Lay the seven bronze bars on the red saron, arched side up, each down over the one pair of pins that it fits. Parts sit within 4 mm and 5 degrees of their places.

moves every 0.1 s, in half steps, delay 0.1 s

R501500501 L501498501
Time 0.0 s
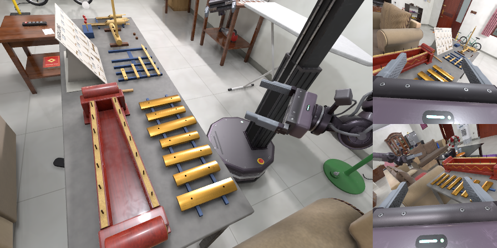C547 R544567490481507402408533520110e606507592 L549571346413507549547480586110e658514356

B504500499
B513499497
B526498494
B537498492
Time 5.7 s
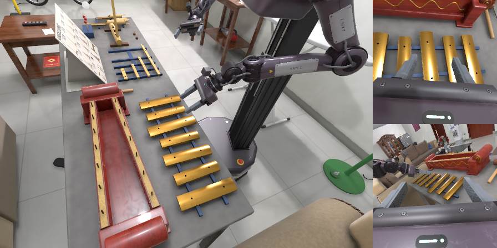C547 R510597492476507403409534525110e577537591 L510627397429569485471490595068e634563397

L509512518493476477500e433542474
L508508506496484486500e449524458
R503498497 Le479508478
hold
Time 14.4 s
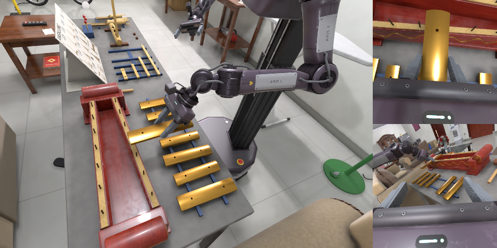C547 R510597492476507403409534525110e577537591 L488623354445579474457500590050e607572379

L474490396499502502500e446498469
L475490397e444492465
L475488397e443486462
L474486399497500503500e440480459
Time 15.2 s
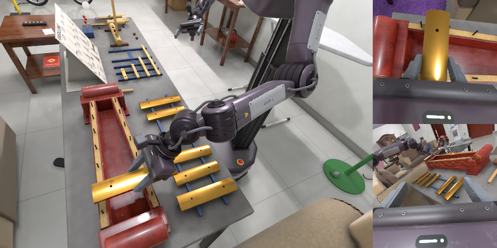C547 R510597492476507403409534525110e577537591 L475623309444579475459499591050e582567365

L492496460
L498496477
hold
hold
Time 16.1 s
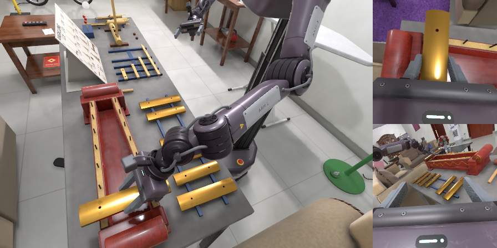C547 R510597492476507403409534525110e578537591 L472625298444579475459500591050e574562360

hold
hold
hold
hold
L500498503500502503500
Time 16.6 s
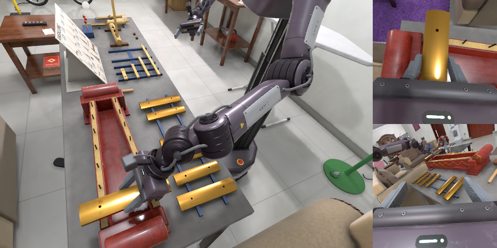C547 R510597492476507403409534525110e578537591 L473624298444579475459500591050e575562361

L500506503
L502510504
L502506504
L503508503
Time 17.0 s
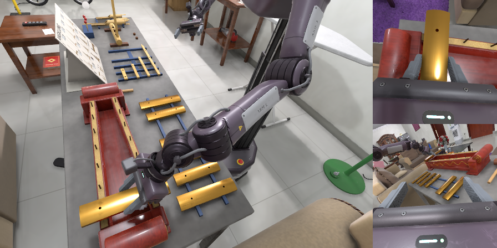C547 R510597492476507403409534525110e578537591 L472627298443579475459499591050e574562361

L503510503
L505514504
L503510505
L503500503
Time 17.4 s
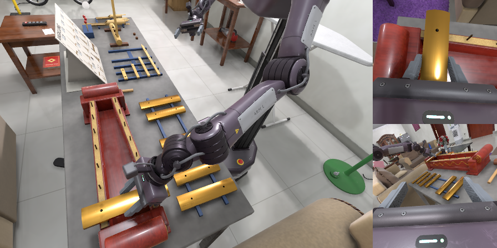C547 R510597492476507403409534525110e578537591 L472632298443579476460499591050e572562361

L503492503
hold
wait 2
L502496504500500500510
L502496504500500500506
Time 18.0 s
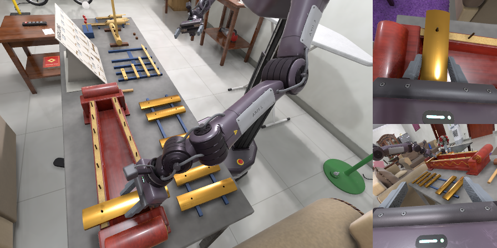C547 R510597492476507403409534525110e578537591 L472633298443579475459499591050e572562361

hold
L503496503
hold
hold
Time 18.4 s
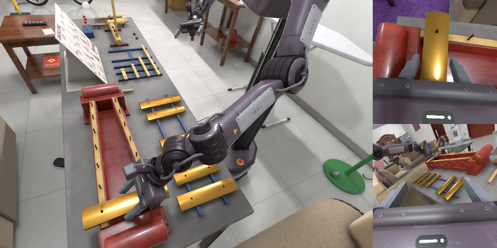C547 R510597492476507403409533525110e577537591 L472632298443578475459500591056e571562361

L503498503
L503480503
L506458502
L524444509e537508502
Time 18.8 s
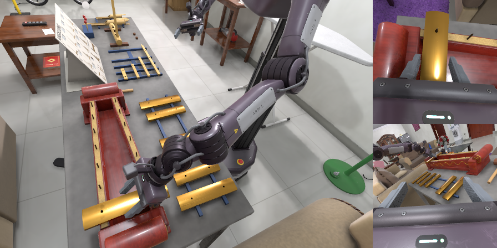C547 R510597492476507403409534525110e577537591 L472631298443579475460499591056e572562361

L546444517499500502500e559514507
L574464524e581516512
L594488530499502502500e594516520
L600506535e598516528
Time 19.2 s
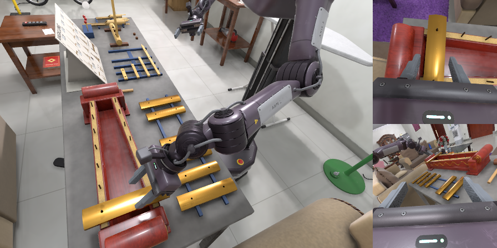C547 R510597492476507403409534525110e577537591 L481621301443578475459500591056e585564362

L600514535e595510536
L599522534500502503500e590506542
L599526534e586500547
L599528534e581496550
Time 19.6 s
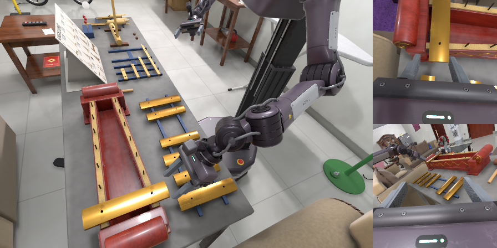C547 R510597492476507403409534525110e577537591 L503623309442577475461500592056e607567370

L597528533499502502500e574492552
L596530531e570488554
L594528530500500503500e562484553
L581524527500500503500e552484547
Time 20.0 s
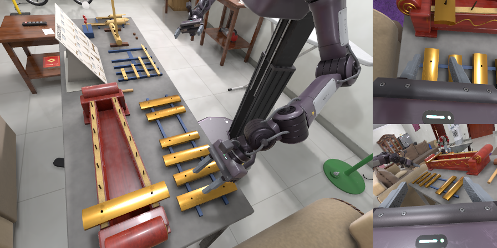C547 R510597492476507403409534525110e577537591 L525630316441577475462500592056e624565381

L566520523499502502500e539484537
L549514516499502502500e527488527
L535510511
L519506505
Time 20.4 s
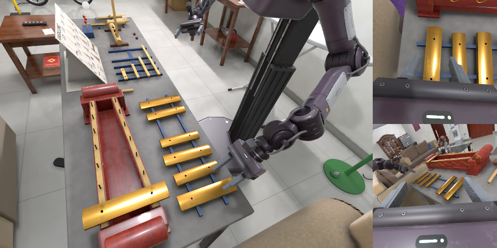C547 R510597492476507403409534525110e577537591 L540634321439576475462500593056e633562390

hold
hold
hold
hold
hold
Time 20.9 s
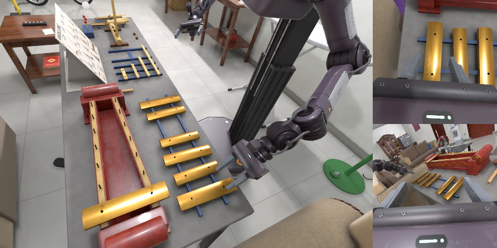C547 R510597492476507403409534525110e577537591 L542635322439575475462500593056e634561391

L500500500
L500502500
hold
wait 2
L491514495500500500511
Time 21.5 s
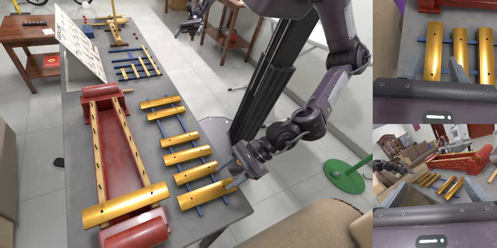C547 R510597492476507403409534525110e577537591 L542635322439575475462500593056e634561391

L480532489
L470548486
L466560485
L470562486499500502500e460516470
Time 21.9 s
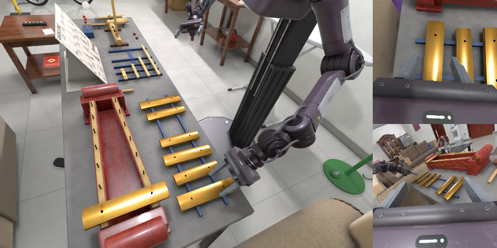C547 R510597492476507403409534525110e577537591 L537644319439575476463500593067e629564388

L478556490e467510471
L491544495e475508483
L500530500e484508495
L502514501e491504498
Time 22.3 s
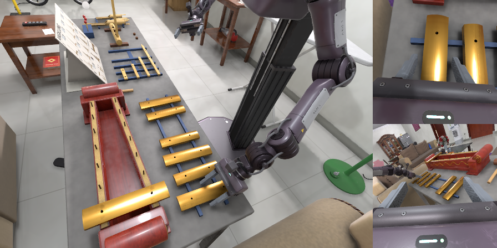C547 R510597492476507403409534525110e577537591 L532656317439575475463500593067e621567382

Le497502500
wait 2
L502498501500500500460
L502498501500500500460
L503500500500500500460
hold
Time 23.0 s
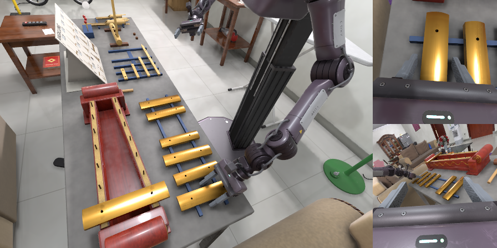C547 R510597492476507403409534525110e577537591 L532657317439575475463500593067e620567382

L500498500
L500498500500500500460
L500498500500500500460
L500498500500500500490
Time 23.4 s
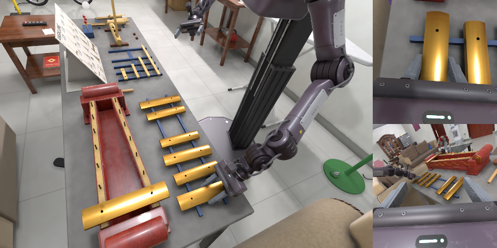C547 R510597492476507403409534525110e577537591 L533657317439575475463500593048e620567382

L500494500500500500490
L502478501500500500490
L500454500
L497424497
L500402500e532480505
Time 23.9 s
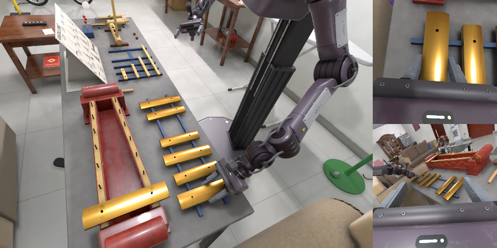C547 R510597491476507403409534525110e577537591 L533652317440576476462500593048e622566382

L490392502
L474394500
L448406497
L426424496497498503500e467510474
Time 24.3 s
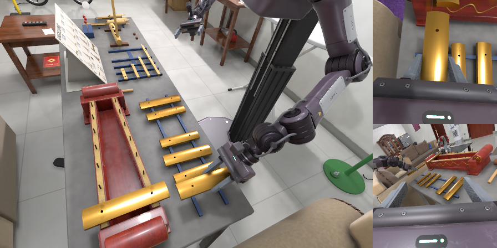C547 R510597492476507403409533525110e577537591 L529631317440576476462500593048e628562381

L409448498e446520471
L403470499e432520466
L400482496e425518465
L399488498500498503500
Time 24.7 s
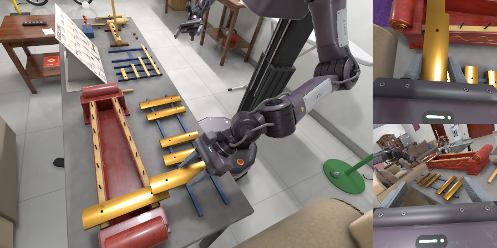C547 R510597492476507403409534525110e577537591 L508623316440576475462500592048e617565374

L399490500
L400488499e414510479
L403488499497498503500e412510485
L405488500e412504488
